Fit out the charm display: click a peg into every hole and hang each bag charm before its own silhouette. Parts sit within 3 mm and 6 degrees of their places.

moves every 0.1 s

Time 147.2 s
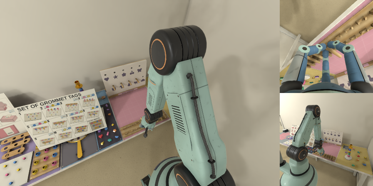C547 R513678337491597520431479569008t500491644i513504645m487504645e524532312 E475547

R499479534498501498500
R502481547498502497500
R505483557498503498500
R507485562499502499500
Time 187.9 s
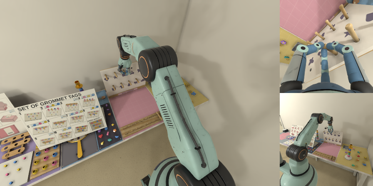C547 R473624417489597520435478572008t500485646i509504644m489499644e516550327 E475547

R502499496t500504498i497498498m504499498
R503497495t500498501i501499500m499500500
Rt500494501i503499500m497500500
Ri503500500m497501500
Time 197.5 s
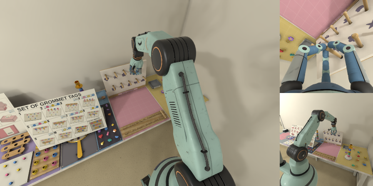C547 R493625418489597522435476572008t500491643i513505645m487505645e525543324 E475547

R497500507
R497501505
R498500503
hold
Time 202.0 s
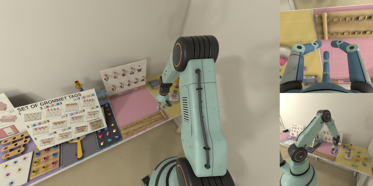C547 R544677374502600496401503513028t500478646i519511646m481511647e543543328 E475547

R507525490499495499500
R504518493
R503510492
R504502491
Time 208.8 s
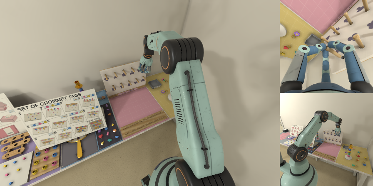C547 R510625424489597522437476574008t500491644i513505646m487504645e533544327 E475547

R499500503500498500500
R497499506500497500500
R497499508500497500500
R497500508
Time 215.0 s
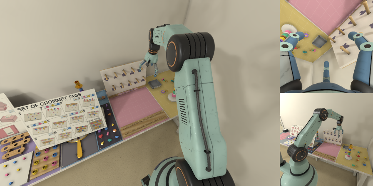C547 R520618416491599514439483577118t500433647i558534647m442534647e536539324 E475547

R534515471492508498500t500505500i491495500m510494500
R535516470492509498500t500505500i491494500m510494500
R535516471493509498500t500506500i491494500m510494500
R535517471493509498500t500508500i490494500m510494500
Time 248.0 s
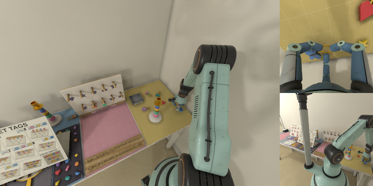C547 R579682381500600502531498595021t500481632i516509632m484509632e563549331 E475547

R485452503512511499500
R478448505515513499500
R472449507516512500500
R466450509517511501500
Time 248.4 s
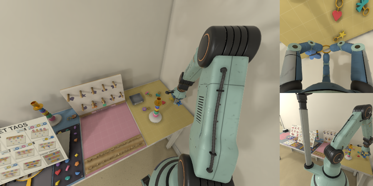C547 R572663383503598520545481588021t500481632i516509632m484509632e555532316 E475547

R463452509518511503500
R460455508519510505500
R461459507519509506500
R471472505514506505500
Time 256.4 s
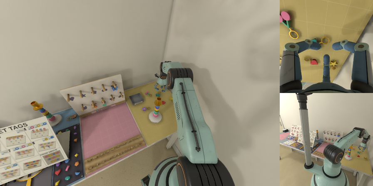C547 R550681428500600500600500507034t500475633i521513633m479513633e548583348 E475547

hold
R499506500500498500500
R498513500500497500500
R498519501500496500500
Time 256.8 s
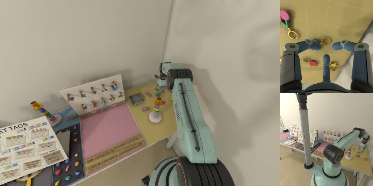C547 R550684428500600500600500509034t500475633i521513633m479513633e548585349 E475547

R498522501500496500500
R499520501
R500514500
R500507500
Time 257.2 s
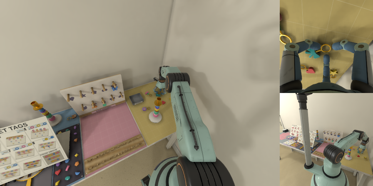C547 R549692428500600500599500513034t500475633i521513633m479513633e548592350 E475547

hold
R500500500
Rt500506500i496497500m504497500
hold
Ri496497500m504497500
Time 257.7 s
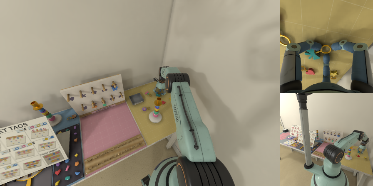C547 R549692428500600500599500513027t500479633i519511633m481511633e548592350 E475547

Rt500500499i498499499m501499499
Rt500502498i496498497m504498497
Rt500503498i494497497m506497497
Ri495498498m505497498
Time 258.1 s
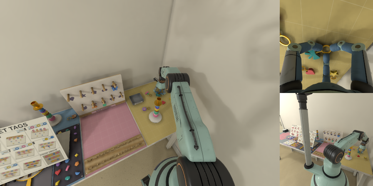C547 R549692428500600500599500513021t500481632i516509631m484509631e548592350 E475547

Ri496498498
hold
hold
R500493500
R500485500
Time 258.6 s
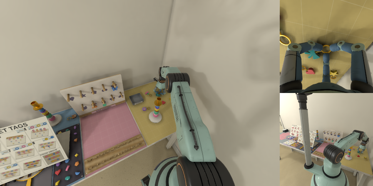C547 R549691428500600500599500513021t500481632i516509632m484509632e548591349 E475547

R500477500
R499475499501500500500
R495478496505498500500m505499497
R490484491510495500500
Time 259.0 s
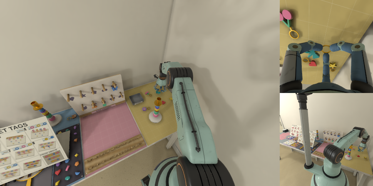C547 R549681427500600504599500514021t500481632i516509632m484508632e547580347 E475547

R483485485512494501500
R477486481512493501500
R471486477513492500500
R465485472514492500500
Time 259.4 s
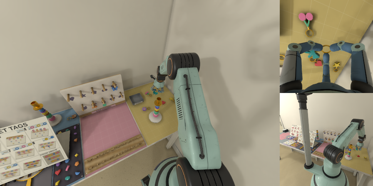C547 R539675420498597523597497524021t500481632i516509632m484509632e542559339 E475547

R459484467516491501500
R454485465517490501500
R452485465517489500500
R451486466517488499500
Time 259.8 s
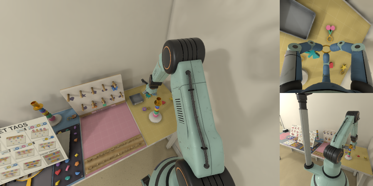C547 R520668406492588546593489536021t500481632i516509632m484509632e533543326 E475547

R449488466519488500500
R445489466520488500500
R445489467521487500500
R445490469523486500500
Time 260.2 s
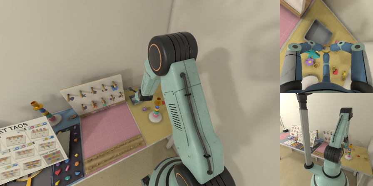C547 R497662392483571568585475547021t500481632i516509632m484509632e521538318 E475547

R445492470524487501500
R444494471525487501500
R444496474527487501500
R446498477528488502500
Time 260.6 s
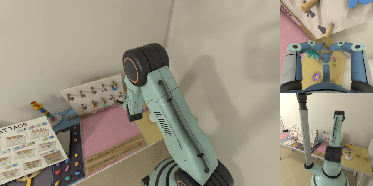C547 R472658379468542585575457550021t500481632i516509632m484509632e503546316 E475547

R450500481529490502500i497497497
R459502485528493502500
R473503491523496502500
R487502497516498502500
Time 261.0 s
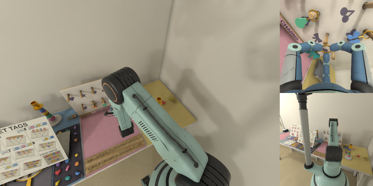C547 R455657372458507590571441538021t500481632i516509631m484509631e486566316 E475547

R496502500509500501500
hold
hold
hold
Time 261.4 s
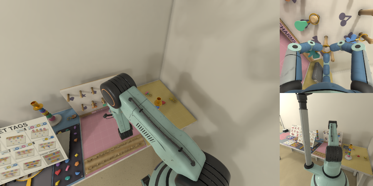C547 R454657372458499591572439533021t500481632i516509631m485509631e483571316 E475547

hold
R499500505500498497500
R497501510499496493500
R495501515499497494500
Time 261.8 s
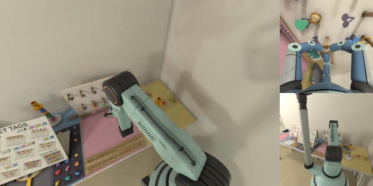C547 R452658375455503589567435536021t500481632i516509631m485509631e485570318 E475547

R493500517t500503498i497498499
R493501515500499499500
R493502513
R494502511
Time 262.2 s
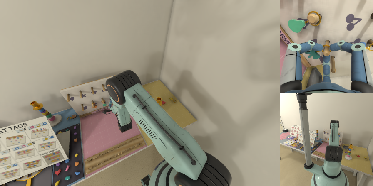C547 R449658381454503589565434536021t500481632i516509632m485509631e487570320 E475547

R496502509t500502499m503498499
R498501505t500501500i499499500m501499500
Rt500499500i501501500m499501500
Rt500497500i503502500m497502500
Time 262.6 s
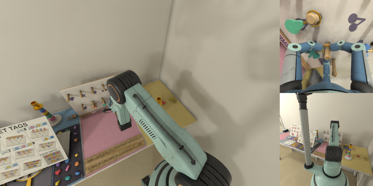C547 R448659383454503589565434536022t500481632i517509632m484510632e488571321 E475547

Rt500495500i505503500m495503500
Rt500495500i504502500
Ri503502500
Rm498501500
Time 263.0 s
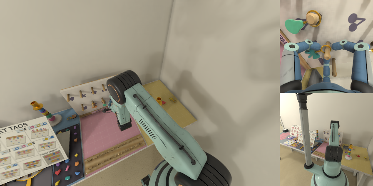C547 R448659383454503589565434536032t500475632i521512632m480512632e488571321 E475547

Ri501501501m498500501
hold
hold
hold
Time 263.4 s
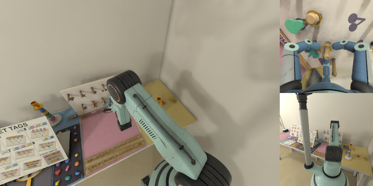C547 R448659383454503589565434536034t500475632i522512633m478512633e488571321 E475547

hold
R504499493
R507498486
R511497478
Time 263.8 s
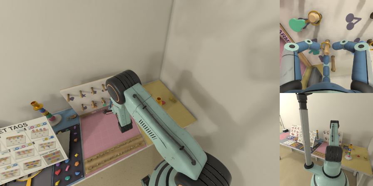C547 R451658379454503589565434537034t500475632i522512633m478512633e487570320 E475547

R513498474499500501500
R510499480495500502500
R508500491490501504500
R511503499483504507500
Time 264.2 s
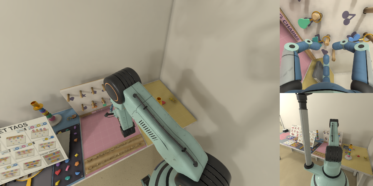C547 R455658372454511588569441543034t500475632i522512633m478512633e487566317 E475547

R516505503476506510500
R522507505473508511500
R526509506473510511500
R528511507474512510500
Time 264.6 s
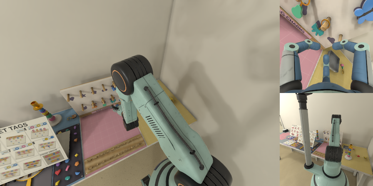C547 R465663374462538584582473550034t500475632i522512633m478512633e496554316 E475547

R529512508474514509500
R531512508474515509500
R532511508475516509500
R533512508476516508500
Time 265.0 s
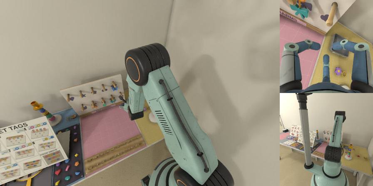C547 R479669378472563572594502534034t500475632i522512633m478512633e507545317 E475547

R533512508475517507500
R532511508476518506500
R533511508476519505500
R532511507477520505500
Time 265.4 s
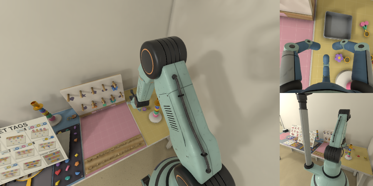C547 R494674381482584552598519503034t500475632i522512633m478512633e517541319 E475547

R532511506477520504500
R532510505477520502500
R532509505478522501500
R531508503479523500500
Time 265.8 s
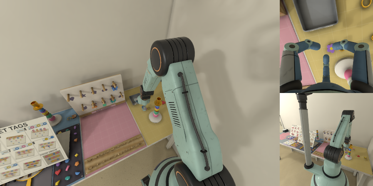C547 R508679382491596526592518466034t500475632i522512633m478512633e525543324 E475547

R531508502480523498500
R528506500482524497500
R524503498485524497500
R516501497491519498500
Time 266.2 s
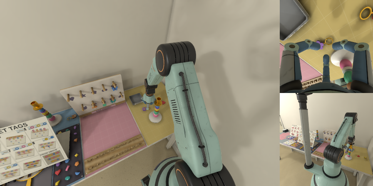C547 R519681381499600503574503433034t500475632i522512633m478512633e530548329 E475547

R509500497495513498500
R503500497498507499500
hold
hold
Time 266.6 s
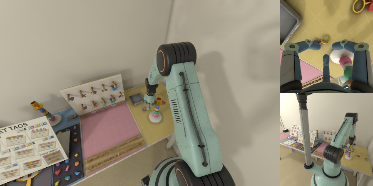C547 R521681381500600500568500427034t500475632i522512633m478512633e531548330 E475547

R499506501
R499513502500499500500
R499519502
R500523501
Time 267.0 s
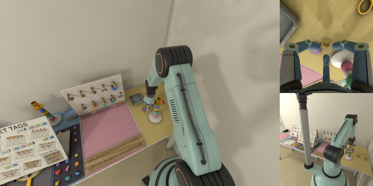C547 R520687381500600500568500427034t500475632i522512633m478512633e530552333 E475547

R500520501
R500514500
R500507500
R500502500
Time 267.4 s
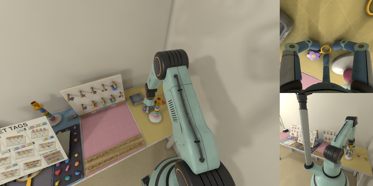C547 R520693381500600500568500427034t500475632i522512633m478512633e529557336 E475547

hold
Rt500505501i495498500m505498500
hold
Rt500505500i495497500m505498500
Rt500499499i499499499m501499499
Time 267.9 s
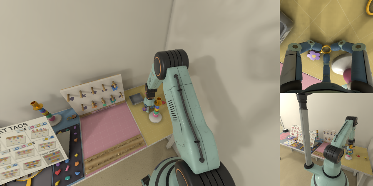C547 R520692381500600500569500427024t500480633i517510633m483510633e529557336 E475547

Rt500501499i497498498m503498498
Rt500503498i495497497m505497497
Ri495497497m505497497
hold
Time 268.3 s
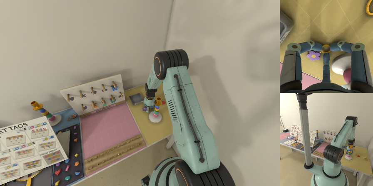C547 R520692381500600500569500427021t500480632i516509632m484509631e529557336 E475547

Rt500503499m504497498
hold
hold
R500492500
R500484500
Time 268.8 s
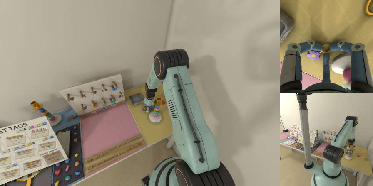C547 R520691381500600500569500427021t500480632i516509632m484509632e530556335 E475547

R500478500
R499476500500498500500
R493480501504492501500
R484485502508486503500
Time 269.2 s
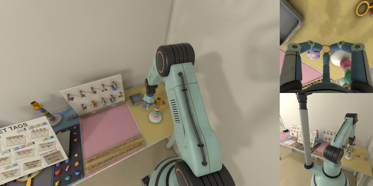C547 R520682381500600501571501429021t500480632i516509632m484509632e530549330 E475547

R473484500513481504500
R464480497518478504500
R458477493521477503500
R455476491522478502500
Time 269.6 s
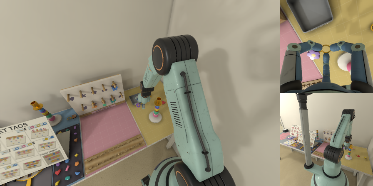C547 R504673381490596526589520460021t500480632i516509632m484509632e525540321 E475547

R454475490523479501500
R452474489524480500500m505498498
R451473488524481498500
R453472487525481496500
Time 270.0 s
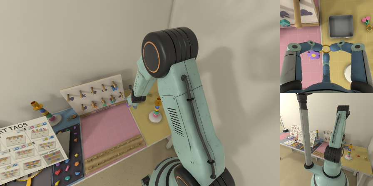C547 R484662377479582553596527497021t500480632i516509632m484509632e518533310 E475547

R454472486526482496500
R454472486526483495500
R453471486526484494500
R453471485526485493500
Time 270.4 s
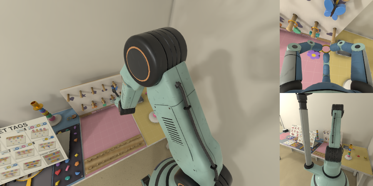C547 R463648371468559574594513530021t500480632i516509632m485509632e508532301 E475547

R454472485527487493500
R454472485528488492500
R455473485528489491500
R457475486528491490500
